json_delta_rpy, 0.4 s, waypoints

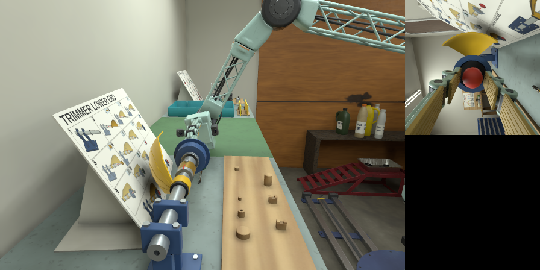R 915 262 113, 0 100 1, -21 1 -98, 52. Base. Camera 833 904 347, 9 -96 -28, -100 -9 -1

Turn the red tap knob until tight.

{"arm": {"position": {"x": 0.2, "y": -0.1, "z": 0.8}, "rotation": {"roll": -0.4, "pitch": -37.9, "yaw": 0.1}}, "base": {"forward": 0.0, "left": 0.1, "turn_left": 0.0}}
